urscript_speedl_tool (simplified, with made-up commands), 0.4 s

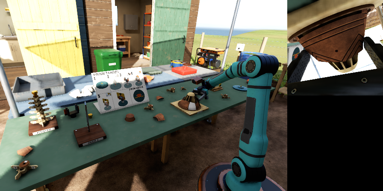R 427 537 1159, -72 33 -61, 60 -16 -79, 99. Base. Camera 599, 1 41 91, 100 -3 0

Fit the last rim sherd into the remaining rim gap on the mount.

speedl(in_tool([0.011, -0.002, 0.004, 0.00, 0.00, 0.00]), a=5)
rq_move(54)
set_base([0.000, 0.000, 0.000])
